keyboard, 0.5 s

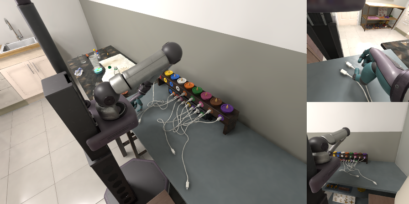R -221 756 787, 1 86 -51, -100 1 -1, 10, tips 17 29 106, 18 64 108, 7 44 74, -10 41 66, -21 39 60. Base. Camera 801, -9 65 75, 99 13 0

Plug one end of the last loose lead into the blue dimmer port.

> a2 f11 s5 e1 x1
